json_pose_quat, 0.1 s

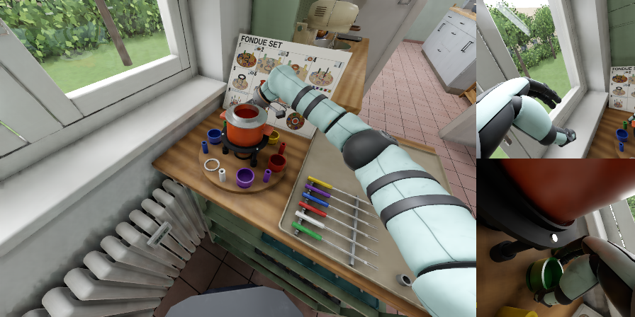R 682 -90 47, 26 0 -97, -1 100 0, 48, tips 12 8 104, 18 68 106, 4 67 106. L 396 226 486, 36 -42 -83, -92 -33 -23, 45, tips 12 -10 104, 20 -67 105, 6 -68 105. Base. Head -6 36. Camera 199 -9 424, 64 -9 -76, -11 -99 3
{"right": {"position": [0.682, -0.090, 0.047], "rotation": [0.129, -0.006, 0.992, 0.000], "gripper": 0.048, "thumb": [0.012, 0.008, 0.104], "index": [0.018, 0.068, 0.106], "middle": [0.004, 0.067, 0.106]}, "left": {"position": [0.396, 0.226, 0.486], "rotation": [0.062, 0.765, -0.577, 0.281], "gripper": 0.045, "thumb": [0.012, -0.010, 0.104], "index": [0.020, -0.067, 0.105], "middle": [0.006, -0.068, 0.105]}, "base": [0.000, 0.000, 0.000], "head": [-0.111, 0.634]}

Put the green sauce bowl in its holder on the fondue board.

{"right": {"position": [0.682, -0.090, 0.048], "gripper": 0.052, "thumb": [0.012, 0.005, 0.104], "index": [0.018, 0.071, 0.106], "middle": [0.004, 0.071, 0.106]}}
